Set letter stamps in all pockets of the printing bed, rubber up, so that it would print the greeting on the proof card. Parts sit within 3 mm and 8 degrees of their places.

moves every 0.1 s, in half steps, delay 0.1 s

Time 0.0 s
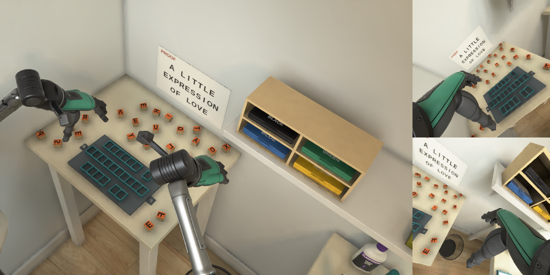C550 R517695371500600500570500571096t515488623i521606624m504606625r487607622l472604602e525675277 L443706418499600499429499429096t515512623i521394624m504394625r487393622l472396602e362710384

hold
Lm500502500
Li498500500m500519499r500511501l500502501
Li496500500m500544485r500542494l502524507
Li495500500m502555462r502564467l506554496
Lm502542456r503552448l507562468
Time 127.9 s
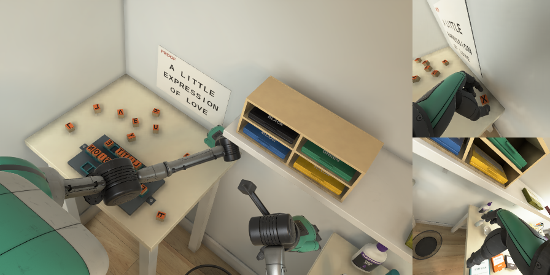C550 R566695339500600500587500549096t515488623i521606624m504606625r487607622l472604602e548674246 L547754452536590526558500418022t515479624i515428626m506456574r490460566l479461559e471702376

L497510501
L497514501t500495500i500506500
L497516501t500496500i500506500
L500512500t500496500i500506500
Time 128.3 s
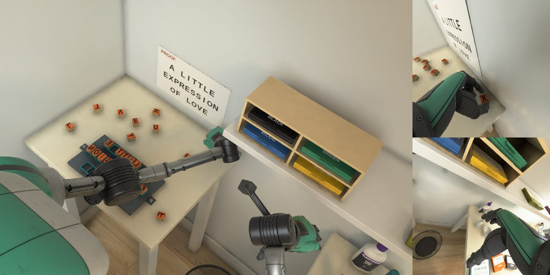C550 R566695339500600500587500549096t515488623i521606624m504606625r487607622l472604602e548674246 L547757452536590526558500418012t515473624i516435626m506456574r490460566l479461559e471702375

L501508498t500496500i500507500
Lt500497499i500505498
Lt500491498i501510497m500500498r500500498l500499498
Lt501485496i502514495m500500497r500500497l501500497
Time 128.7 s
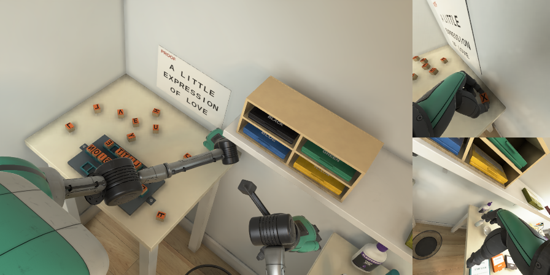C550 R566695339500600500587500549096t515488623i521606624m504606625r487607622l472604602e548674246 L547758452536590526558500418011t515473625i515438626m506456574r490460565l479461559e472702375

Lt501484496l501500497
L500496500t501483495i502514495m500500497r500500497l501500497
L500490500m500500497r500500497
L499478502m500500497l500500498
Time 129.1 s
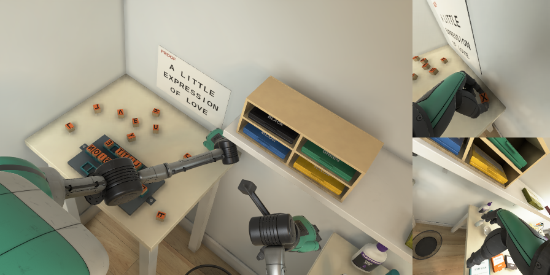C550 R566695339500600500587500549096t515488623i521606624m504606625r487607622l472604602e548674246 L547758452536590526558500418010t515472624i515438626m506456571r490460562l479461556e472702375

L497470501t501485496i502515495m500500497r500500497l500500498
L491466496500504500500
L480466487500510500500m500500497r500499497l500499498
L461470476500520500500
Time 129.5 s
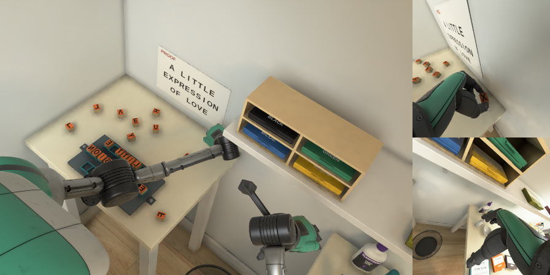C550 R566695339500600500587500549096t515488623i521606624m504606625r487607622l472604602e548674246 L545751451537590525555500417010t515471624i515438625m506456567r490460559l479461553e467707375

L443476466500530500500m500500497
L425482457500536500500m500500497r499499499l500499499
L406490446500546500500e356570495
L391496436500554500500e332556495
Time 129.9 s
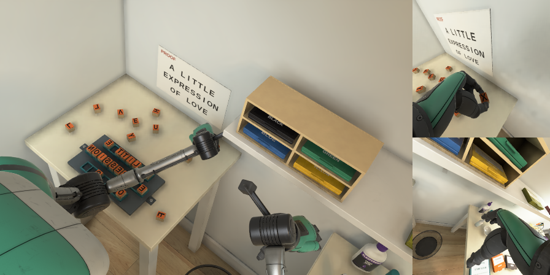C550 R566695339500600500587500549096t515488623i521606624m504606625r487607622l472604602e548674246 L531747442542590515533500406010t515471624i515438625m506456564r490459557l478459552e444723374

L385500432500560500500m500499499r500499499l500499499
L385500432500562500500
L386500430499560502500
L388500429497560501500
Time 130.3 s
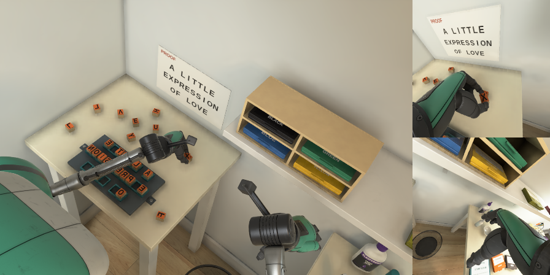C550 R566694339500600500587500549096t515488623i521606624m504606625r487607622l472604602e548675246 L507747428544590497492500400010t515471624i515438625m506455563r490458556l478458551e408726372

L388500429498560499500
L391500433498558499500
L401504440500552500500
L419506452500544500500
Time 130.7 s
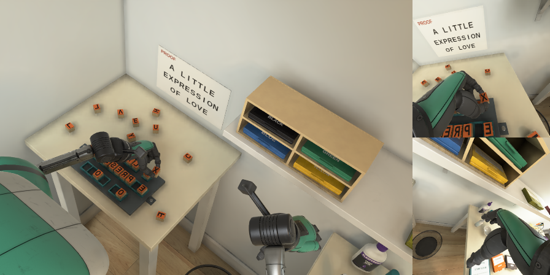C550 R566694339500600500587500549096t515488623i521606624m504606625r487607622l472604602e548675246 L485747413539590479453500412010t515471624i515438625m506455563r490458556l478458551e378714365

L443508466497532501500
L466506482497520501500
L486502493
hold
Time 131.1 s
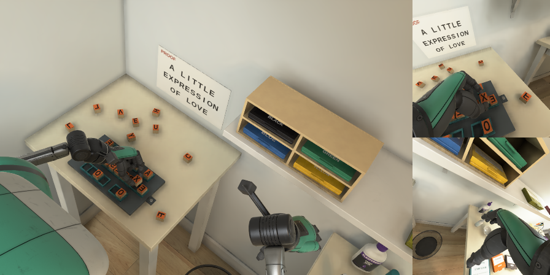C550 R566695339500600500587500549096t515488623i521606624m504606625r487607622l472604602e548675246 L477748408535590473439499420010t515471624i515438625m506455563r490458556l478458551e369707363

hold
hold
L499504502
L498508503500498500500
L498510503
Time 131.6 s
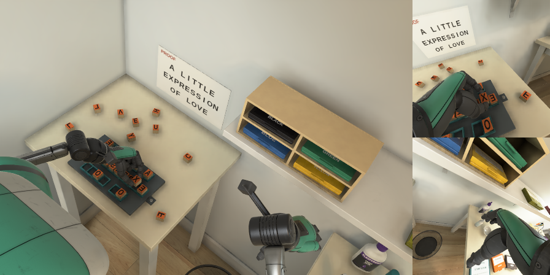C550 R566695339500600500587500549096t515488623i521606624m504606625r487607622l472604602e548675246 L477748408535590472440499420010t515471624i515438625m506455563r490458556l478458551e369707363

L499510502
L500512500
L500512500
L500510500
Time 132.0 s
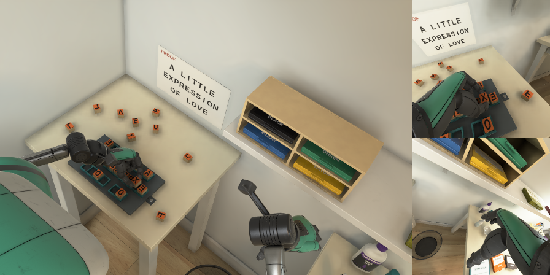C550 R566695339500600500587500549096t515488623i521606624m504606625r487607622l472604602e548675246 L477751408535590473440499420010t515471624i515438625m506455563r490458556l478458551e370708362

L500508500
L500510500
L500510500
L500510500
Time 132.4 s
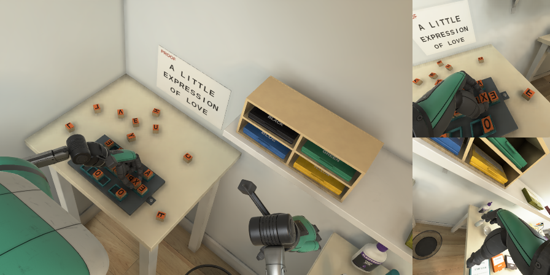C550 R566695339500600500587500549096t515488623i521606624m504606625r487607622l472604602e548675246 L477753408535590473440499420010t515471624i515438625m506455563r490458556l478458551e370708362

L500510500e497498501
L500508500e497498501
Le498500499
hold
